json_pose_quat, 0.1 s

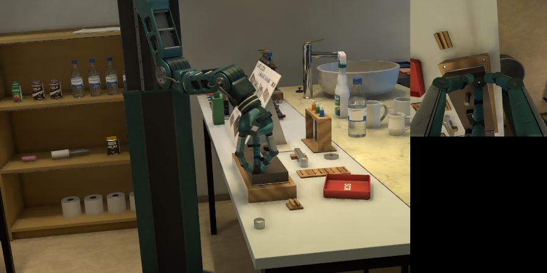R 440 265 911, -1 0 -100, -64 -77 0, 23, tips 0 -19 152, 18 10 152, -17 10 153. Base. Camera 1803 53 1373, -96 5 -26, 7 99 -7
{"arm": {"position": [0.440, 0.265, 0.911], "rotation": [0.001, 0.940, -0.340, -0.003], "gripper": 0.023, "thumb": [0.000, -0.019, 0.152], "index": [0.018, 0.010, 0.152], "middle": [-0.017, 0.010, 0.153]}, "base": [0.000, 0.000, 0.000]}

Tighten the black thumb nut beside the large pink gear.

{"arm": {"position": [0.441, 0.264, 0.912], "rotation": [0.002, 0.988, -0.154, -0.002], "gripper": 0.029, "thumb": [0.000, -0.023, 0.152], "index": [0.021, 0.012, 0.151], "middle": [-0.020, 0.011, 0.152]}}
